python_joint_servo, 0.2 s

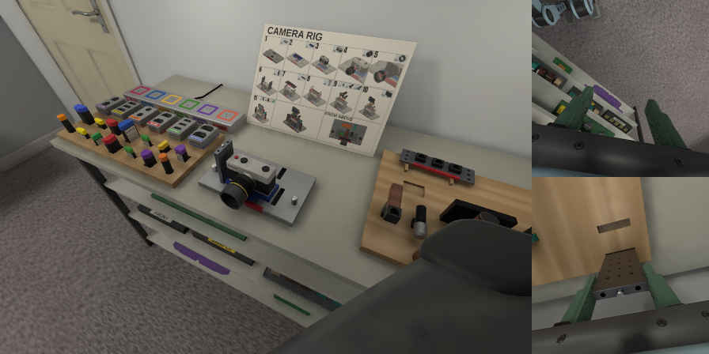R joints 115 115 -82 59 -91 94 -91, 104 -837 124, -1 0 -100, 58 -81 0, 60. L joints 154 62 -93 125 -61 103 -139, 368 271 270, 0 0 -100, 42 91 0, 70. Torso joints 366. Base. Head -27 47. Camera 200 -37 468, 61 -31 -73, -45 -89 0
right.servo_j([2.015, 2.010, -1.436, 1.037, -1.582, 1.644, -1.594])
right.gripper.move(0.060)
left.servo_j([2.685, 1.083, -1.621, 2.188, -1.064, 1.790, -2.425])
left.gripper.move(0.070)
torso.move(0.366)
base.move(0.000, 0.000, 0.000)
head.move(-0.465, 0.812)

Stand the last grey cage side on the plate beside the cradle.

right.servo_j([1.934, 2.003, -1.247, 1.031, -1.614, 1.760, -1.589])
right.gripper.move(0.050)
left.servo_j([2.685, 1.084, -1.621, 2.188, -1.064, 1.790, -2.425])
